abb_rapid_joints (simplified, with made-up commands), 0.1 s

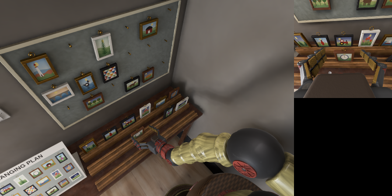R joints -7 -16 96 84 4 -46 0, 595 58 179, 89 6 -46, 5 -100 -3, 120. Torso joints 248. Base. Camera 257 293 1037, 49 -39 -78, -62 -79 1
MoveAbsJ [-7.4,-16.5,96.1,84.1,4.4,-46.5,0.4], v10, fine, tool0;
g_MoveTo 120.0;
Set_torso [248.1];
Set_base [0.0,0.0,0.0];

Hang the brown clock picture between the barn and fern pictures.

MoveAbsJ [-10.8,-5.9,96.7,80.5,11.3,-62.1,-1.4], v500, fine, tool0;
Set_base [0.1,-0.2,0.0];
